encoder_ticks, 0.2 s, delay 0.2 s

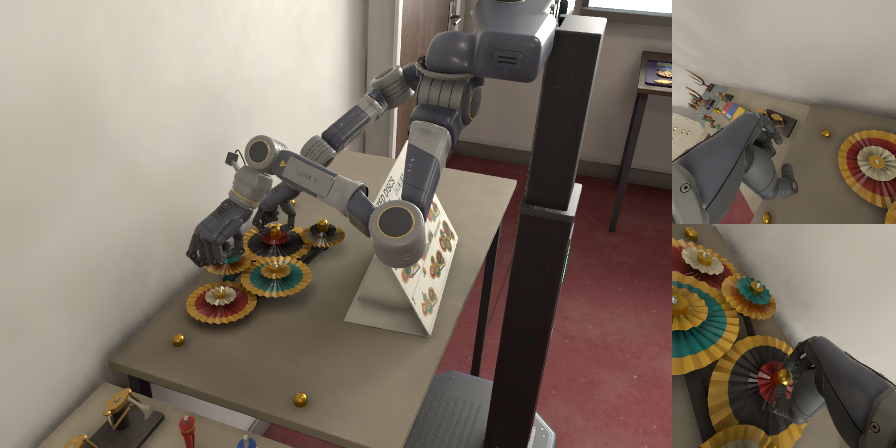R joints 1 58 -97 62 31 -44 57, 522 111 852, 0 0 -100, 87 49 0, 12, tips 18 28 107, 18 64 108, 7 45 63, -10 43 56, -22 41 51. L joints 85 59 -84 100 26 -86 67, 443 481 1003, -1 0 -100, -54 -84 1, 19, tips 16 -23 107, 17 -71 108, 6 -43 74, -10 -40 66, -21 -39 59. Torso joints 685. Base. Camera -201 1402 1735, 34 -79 -50, -92 -40 0
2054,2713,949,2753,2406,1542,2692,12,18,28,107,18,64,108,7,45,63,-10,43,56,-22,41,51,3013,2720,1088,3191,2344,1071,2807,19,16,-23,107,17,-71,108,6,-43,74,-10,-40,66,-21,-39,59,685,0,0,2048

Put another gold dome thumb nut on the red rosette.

2039,2721,938,2751,2390,1514,2767,0,17,34,104,19,54,104,7,45,63,-11,43,56,-21,41,51,3013,2720,1088,3191,2344,1071,2807,19,16,-23,107,17,-72,108,6,-44,73,-10,-40,66,-21,-39,59,685,0,0,2048
